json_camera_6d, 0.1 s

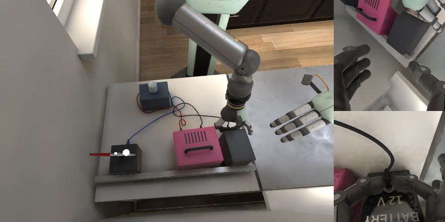R 258 81 706, 11 69 71, 99 -14 -2, 5, tips 0 -14 128, 23 79 145, 0 9 131, -23 78 145. L 337 51 487, -57 55 61, 70 -6 71, 60, tips 0 40 145, 23 -38 146, 0 -38 147, -23 -38 147. Base. Camera 1470, -6 -47 -88
{"right": {"position": [0.258, 0.081, 0.706], "rotation": [-0.081, -0.708, 0.701, 0.990, -0.138, -0.024], "gripper": 0.005, "thumb": [0.000, -0.014, 0.128], "index": [0.023, 0.079, 0.145], "middle": [0.000, 0.009, 0.131], "ring": [-0.023, 0.078, 0.145]}, "left": {"position": [0.337, 0.051, 0.487], "rotation": [-0.424, -0.833, 0.356, 0.704, -0.056, 0.708], "gripper": 0.060, "thumb": [0.000, 0.040, 0.145], "index": [0.023, -0.038, 0.146], "middle": [0.000, -0.038, 0.147], "ring": [-0.023, -0.038, 0.147]}, "base": [0.000, 0.000, 0.000]}

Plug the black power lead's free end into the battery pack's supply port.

{"right": {"position": [0.258, 0.080, 0.705], "rotation": [-0.081, -0.708, 0.702, 0.990, -0.138, -0.024], "gripper": 0.000, "thumb": [0.000, -0.001, 0.120], "index": [0.023, 0.079, 0.145], "middle": [0.000, -0.012, 0.115], "ring": [-0.023, 0.078, 0.145]}, "left": {"position": [0.338, 0.051, 0.486], "rotation": [-0.424, -0.833, 0.356, 0.705, -0.056, 0.707], "gripper": 0.060, "thumb": [0.000, 0.039, 0.145], "index": [0.023, -0.037, 0.146], "middle": [0.000, -0.038, 0.147], "ring": [-0.023, -0.038, 0.147]}, "base": [0.000, 0.000, 0.000]}
